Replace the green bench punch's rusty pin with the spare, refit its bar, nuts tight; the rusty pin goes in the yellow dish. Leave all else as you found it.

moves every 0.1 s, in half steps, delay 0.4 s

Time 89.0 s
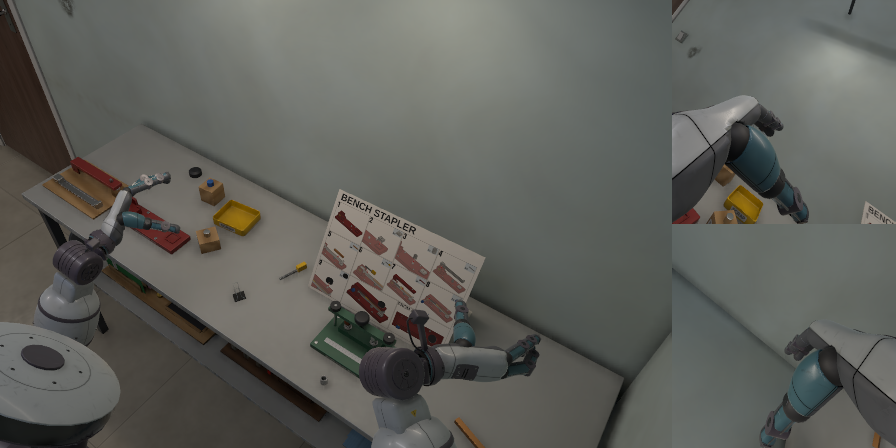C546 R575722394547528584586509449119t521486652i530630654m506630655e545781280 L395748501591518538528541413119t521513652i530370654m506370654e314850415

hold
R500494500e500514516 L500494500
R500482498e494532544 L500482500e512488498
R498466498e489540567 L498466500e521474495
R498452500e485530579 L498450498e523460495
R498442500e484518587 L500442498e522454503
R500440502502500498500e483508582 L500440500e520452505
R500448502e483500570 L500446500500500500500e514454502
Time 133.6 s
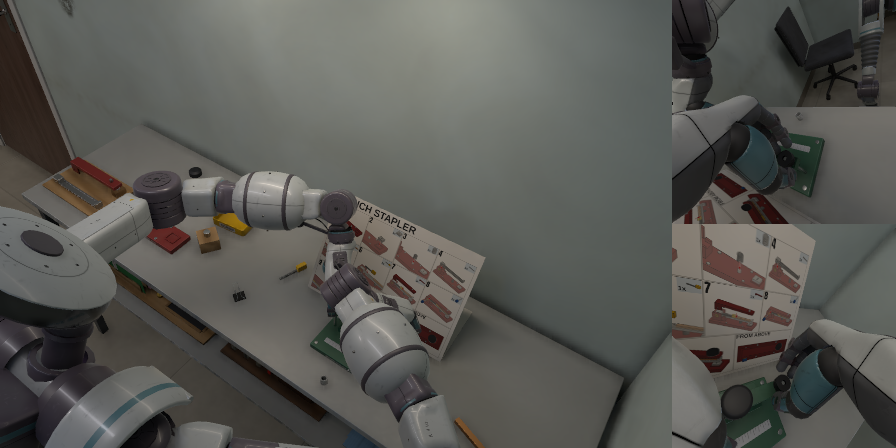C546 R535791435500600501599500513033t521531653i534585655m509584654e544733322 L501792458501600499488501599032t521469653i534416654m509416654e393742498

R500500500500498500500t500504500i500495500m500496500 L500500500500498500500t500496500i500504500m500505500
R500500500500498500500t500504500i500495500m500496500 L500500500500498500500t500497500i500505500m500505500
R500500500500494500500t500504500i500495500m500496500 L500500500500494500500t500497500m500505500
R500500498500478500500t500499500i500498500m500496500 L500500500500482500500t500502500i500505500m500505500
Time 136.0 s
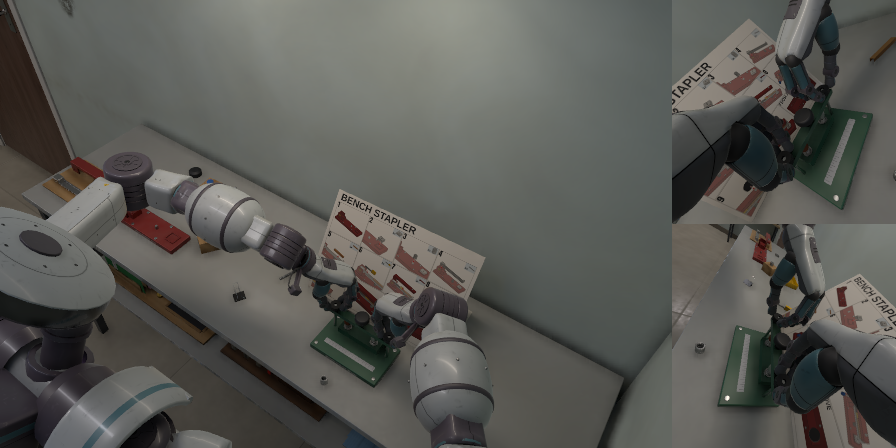C546 R535791435500600501442500581018t522538653i534577655m509578654e542730304 L501792458501600499406501465018t521462653i534425654m509423655e375735507

R499500504498408500500 L502500500502420502500e580498458
R499500504498408500500t499512496 L500500498502420502500e580468458
R499500504498416500500 L500500498502426502500e576436462
R500500502498430500500 L500500500502438502500e563428466
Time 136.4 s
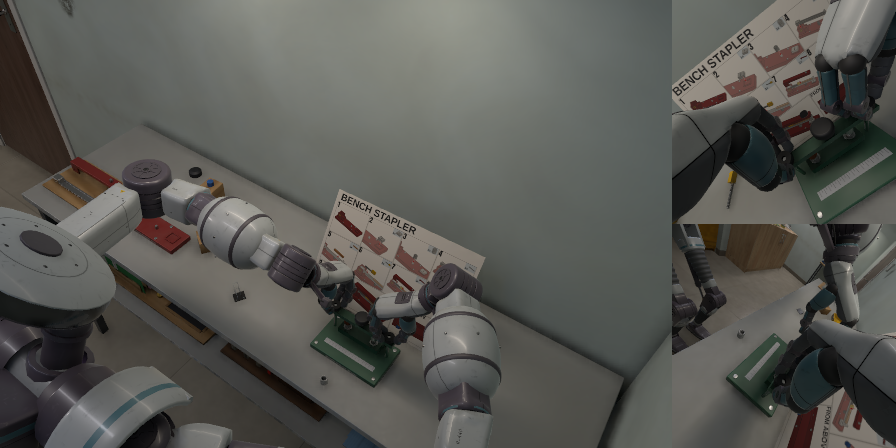C546 R536791435499600501405499532018t522539653i534577655m509578654e544732321 L501792458501600500439501421018t521462653i534425654m509423655e388737501

R500500502498450500500 L500498500502456502500e544440474
R500500502498472498500 L500498500502478502500
L500500500
Lt501491498i499504499m500506498
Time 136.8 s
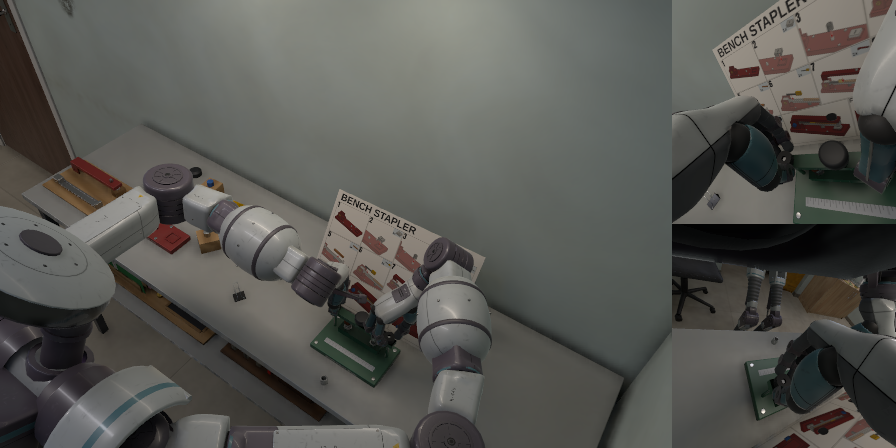C546 R536791435499600501404499471018t522539653i534578655m509578654e545733339 L502792458501600500489500401018t521462653i534425654m509423655e403732494

Lt501492498
Rt499510497i499493498m500495498 Lt501493498i499503499m500505498
R500500500500502500500t499504499i500497499m500498499 Lt500497499i499501499m500502499e502488500
R500498500t500499500i500501500m500501500 L500498500500502500500t500499500i500500499m499500500e502476500
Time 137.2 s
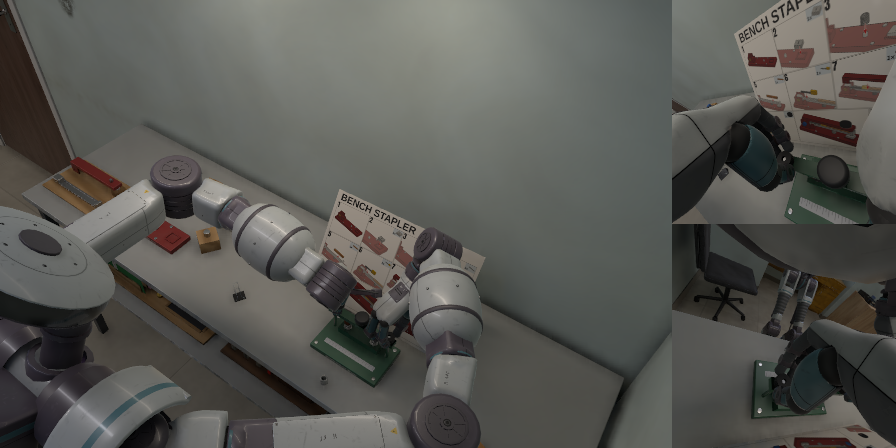C546 R535791435499600500413499450018t522539653i534577655m509578654e544733345 L502792458500600501508501400018t521463653i534425654m509423655e408725490

R500498500500504500500 L500498500500504500500t500501500i500499500m500499500e500470500
R502498500500506500500m500501500 L500498500500506500500e496470501
R500500500500524500500t500499500i500501500m500501500 L498498500500524500500t500501500i500499500m500499500e485472510
R500500500500546500500t500498500i500502500m500502500 L498498500500546500500t500502500i500498500m500498500
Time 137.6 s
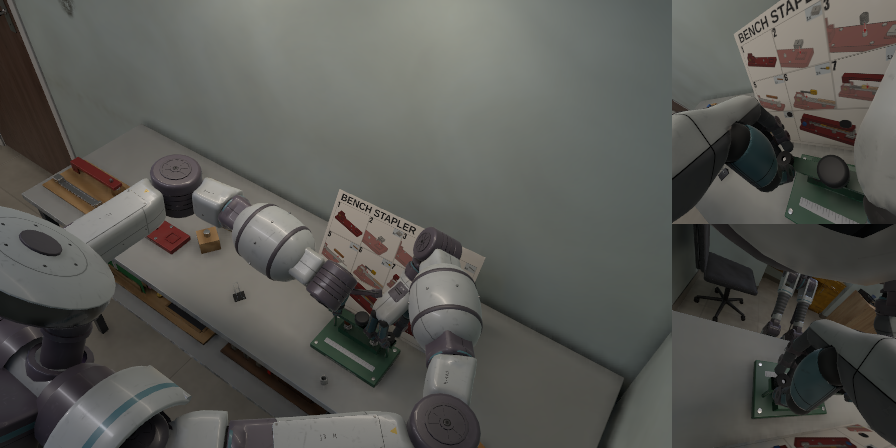C546 R535791435499600500413499451019t522538653i534578655m509579654e544733345 L502792458500600501508501400020t521463653i534424654m509423655e408724490

R500498498500572500500t500494500i499506500m500505500e505498436 L498498500500572500500t500505500i500494500m500493499
R500496498500594500500t500494500i499506499 L498496502498594500500i500494500e417490549
R498496498500606500500t500497500i499503499m500502500 L496496501498606500500t501502500m500496500
R498496498502610500500 L496498501498610500500e394498552
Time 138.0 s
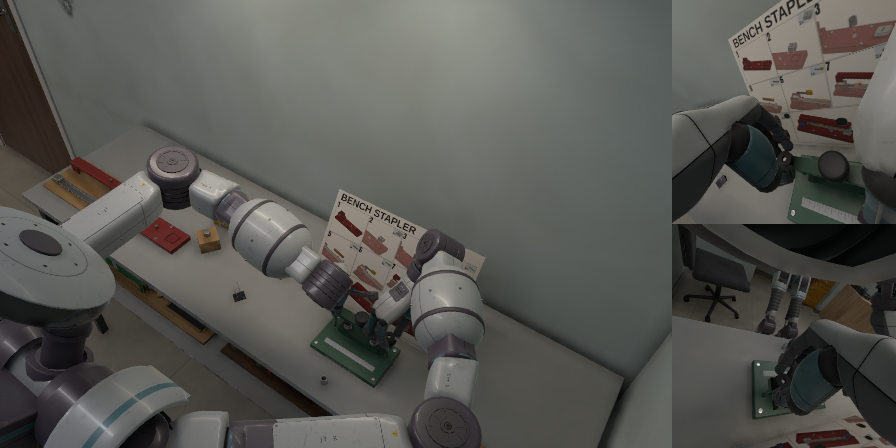C546 R535791435500600500408499461023t522537653i534580655m509581654e544733344 L502791458500600501496501400023t521465653i534423654m509421655e407718491

R498498498502608500500i500499500 L498498502498608498500i499499501m500501500
R501498496504604501500 L498500502498604498500e413496535
R498500498504594501500e484486407 L498502502496592497500
R498498500504580501500 L499498504496580497500
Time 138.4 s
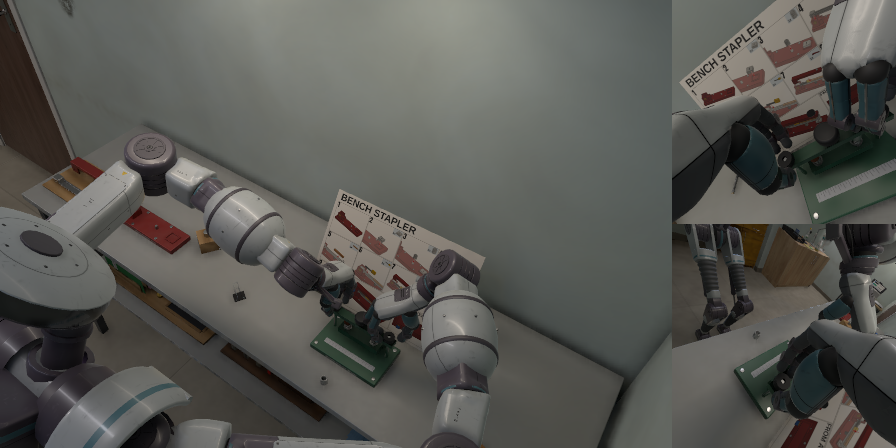C546 R535791435500600499403500524033t522532653i533585654m509585654e545732328 L501791458499600501437500422033t521469653i534417654m509415654e393715500

R498498500504572501500 L499496504496572499500
R498502500502568500500 L499500504498568500500
R498500500502564498500 L501500504498564500500
R498500500502562498500e492488473 L502500502498562500500
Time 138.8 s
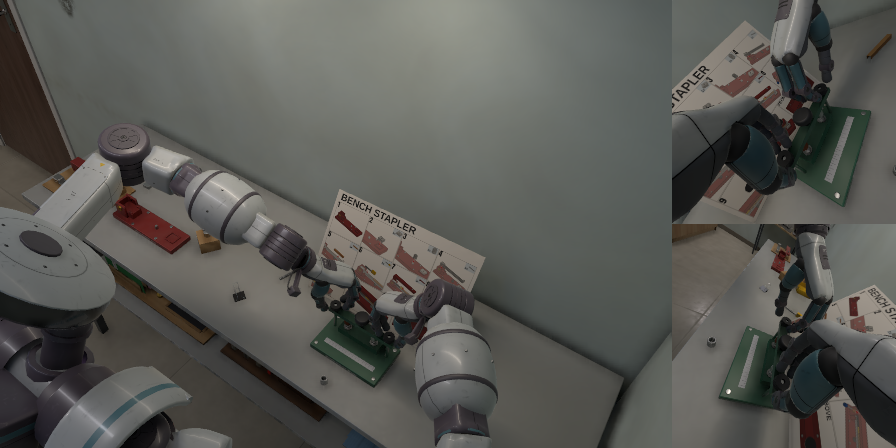C546 R535790435500600499441501581032t522532653i533584654m509584654e542730307 L501791458500600501402500480033t522469653i533416655m509416654e377714506

R498500500502562498500 L502500502498560500500e506550501
R498500500500564500500 L502500500498564500500e508580499
R498500500500566500500 L500502500498566502500
R500498502500570498500 L502500502498570502500
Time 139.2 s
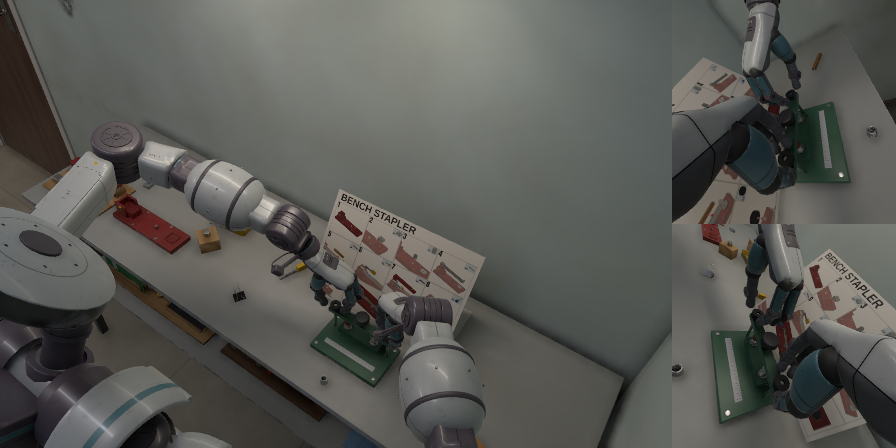C546 R535790435500600500483500599032t522532653i533584654m509584654e540728298 L501791458501600501404500527033t522469653i533416655m509416654e372714508

R498502500500574498500 L502502502500574502500
R498502500498582498500 L502502498500582502500e568540471
R500502500498588498500 L502502498500588502500
R499500504498598498500 L502502500500598502500e601514453
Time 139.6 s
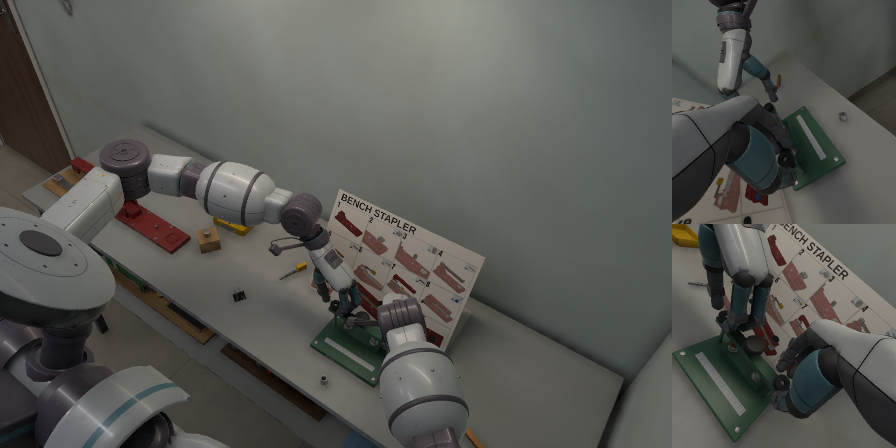C546 R535790435499600500528500596032t522532653i533584654m509584654e539727295 L501791458501600500425501566033t522469653i533416655m509416654e374726507

R500502502498600498500 L502504500502600502500
R498502502496586497500 L502500498502588502500e593490450
R498502500496564497500 L502502498503564504500
R498500500496534497500 L500498500503534504500
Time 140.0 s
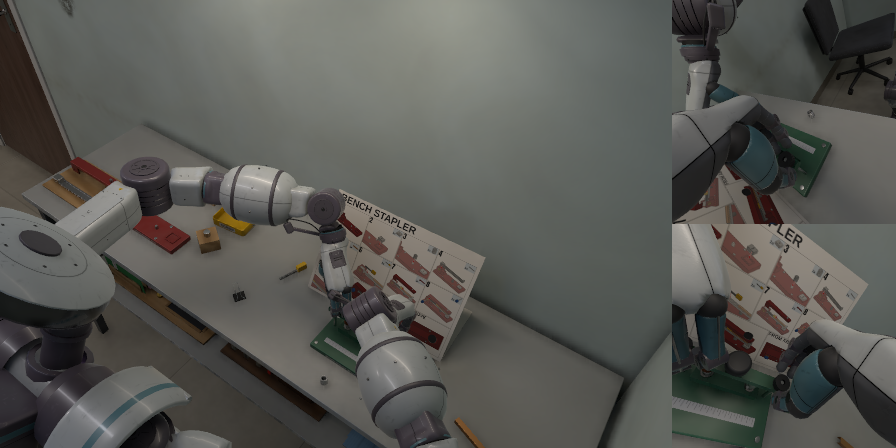C546 R535791435499600501576500565032t522532653i533584654m509584654e541729302 L501791458502600499474501596033t522469653i533416655m509416654e386735502

R498500500496512497500
hold
hold
R500500500 L500502500i500502500
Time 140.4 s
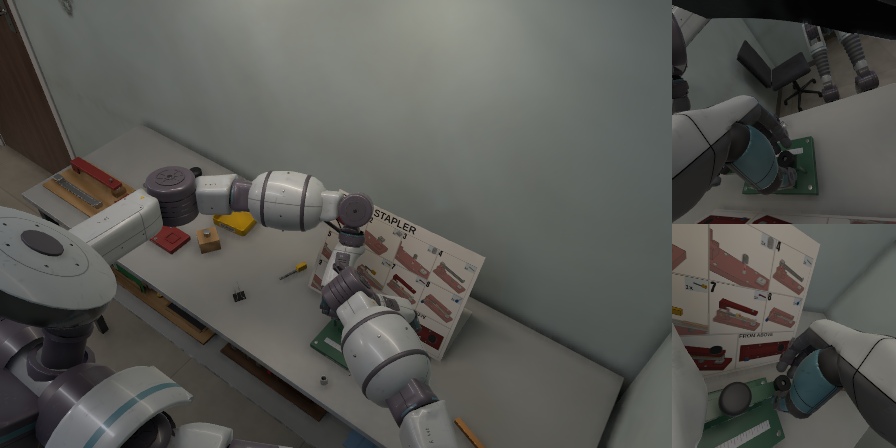C546 R535791435500600502599500515032t522532653i533584654m509584654e544733319 L501792458501600498528501596033t522469653i533416655m509416654e403735494

R500500500t500503500i500497500m500496500 L502502500500498500500t500496500i500505500m500504500
R498498500500498500500t500504500i500496500m500495500 Lt500495500i500506500m500505500
Ri500496500m500495500 L500500502500498500500i500506500
R500500500500496500500t500503500i500496500m500495500 L498500500500498500500t500496500i500506500m500505500
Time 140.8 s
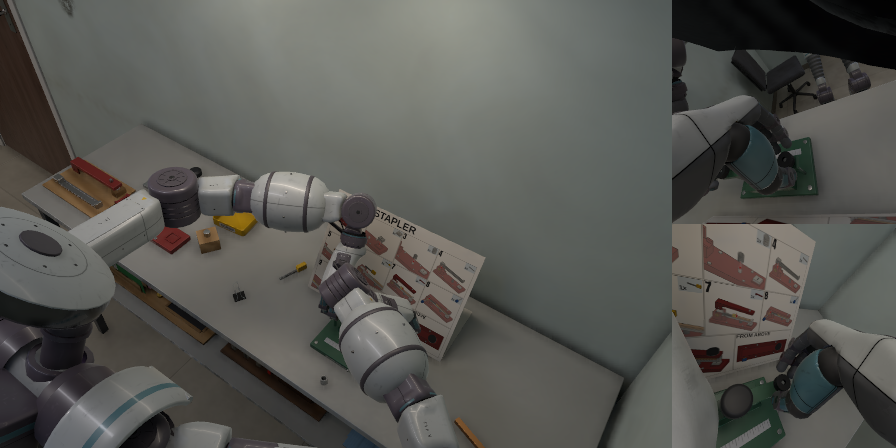C546 R535791435501600500599499514032t522532653i533584654m509584654e544733322 L501791458500600499530501596033t522469653i533416655m509416654e405734492

R500500500500494500500t499503500i500496500m500495500 L500500500500494500500t500496500i500506500m500505500
R500500500500478500500t499503500i500496500m500501500 L500500500500478500500t500501500i500501499m500505500
R500500500500460500500t500498500i500498500m500501500 L500502502500458500500t500498499i500503499m500501499e460502525
R500502498500436502500t500504499m500497499e492480426 L498502502500436500500t500492498i499505498m500502498
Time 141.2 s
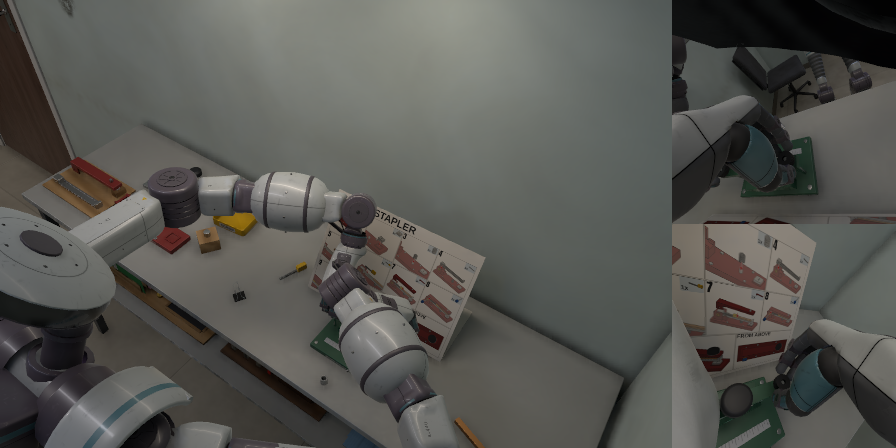C546 R534791435501600500599499515024t522536653i533580654m509580654e544733322 L501791458500600499528501596023t522464653i533422655m509420654e405735492

R500500498500420502500t501510498i499496499m500493498 L500500502500420498500t501486497i499508498m500505498
R500500498502412502500t501514496i499494498m500492497 L498500502498412498500t502485497i499509498m500507498e407496546
R500500498504410503500 L498500502498410498500
R500498500504412503500t500513497i499493498m499492498 L500500502498414498500e419472536
